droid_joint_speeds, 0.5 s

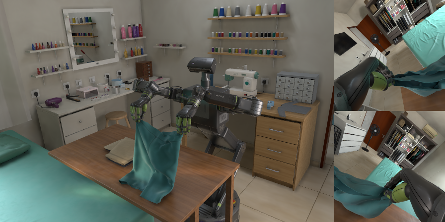R joints 113 28 -89 93 -120 70 -112, 601 -49 1110, 35 10 -93, 93 7 35, 1, tips 17 36 124, 23 51 126, 4 54 124, -12 44 120, -27 49 110. L joints 115 49 -90 100 62 -78 62, 585 235 1111, 31 4 -95, -94 -15 -31, 0, tips 16 -37 125, 22 -50 125, 8 -50 127, -13 -47 121, -28 -49 109. Torso joints 328. Base. Camera 1486 990 1644, -69 -64 -34, -67 74 -5

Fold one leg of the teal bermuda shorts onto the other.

[0.16, -0.13, 0.06, -0.28, 0.05, 0.04, -0.18, 1.00, 0.000, 0.000, 0.000, 0.000, 0.000, 0.000, 0.000, 0.000, 0.000, 0.000, 0.000, 0.000, 0.000, 0.000, 0.000, 0.16, -0.07, 0.05, -0.29, 0.08, 0.10, -0.27, 1.00, 0.000, 0.000, 0.000, 0.000, 0.000, 0.000, 0.000, 0.000, 0.000, 0.000, 0.000, 0.000, 0.000, 0.000, 0.000, -0.002, 0.000, 0.000, 0.000]
